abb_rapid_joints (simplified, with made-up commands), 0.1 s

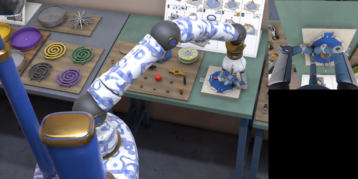R joints 56 56 -1 65 1 58 -101, 392 -497 31, 1 -1 -100, 71 70 -1, 5, tips 0 -11 131, 9 5 131, -9 5 132. Torso joints 512. Base. Camera -878 -301 1317, 69 11 -71, 5 -99 -10
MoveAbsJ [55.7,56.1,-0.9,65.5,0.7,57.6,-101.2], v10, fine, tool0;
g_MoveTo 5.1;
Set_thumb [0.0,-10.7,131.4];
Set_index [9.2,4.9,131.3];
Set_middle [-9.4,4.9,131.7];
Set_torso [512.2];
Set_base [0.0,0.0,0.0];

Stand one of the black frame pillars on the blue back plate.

MoveAbsJ [55.7,56.2,-1.0,65.4,0.8,57.6,-100.7], v10, fine, tool0;
g_MoveTo 1.9;
Set_thumb [0.0,-10.7,132.4];
Set_index [8.2,4.9,131.3];
Set_middle [-8.4,4.9,131.7];
Set_base [0.1,-0.1,0.0];
